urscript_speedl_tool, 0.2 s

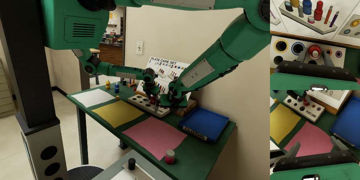R 186 362 638, 0 83 55, 100 -1 2, 110. L 155 444 930, 27 92 29, 72 0 -69, 54. Base. Camera 507, 2 38 93, 100 -6 0

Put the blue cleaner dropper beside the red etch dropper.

speedl(in_tool([0.000, 0.000, 0.000, 0.00, 0.00, 0.00]), a=5) # right
rq_move(0) # right
speedl(in_tool([0.000, 0.000, 0.000, 0.00, 0.00, 0.00]), a=5) # left
rq_move(130) # left
set_base([0.000, 0.000, 0.00])
